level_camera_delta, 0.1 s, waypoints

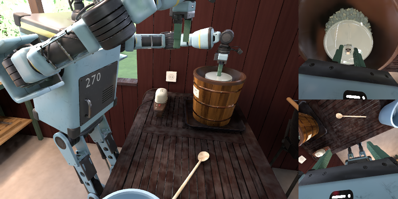R 113 113 642, 0 100 0, -40 0 -92, 110. L 420 364 1023, -1 100 1, -35 0 -94, 31. Base. Camera 675, 0 47 88, 100 0 0

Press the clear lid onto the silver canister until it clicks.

R500501500500500500500 L500513500499500499469 B500500500
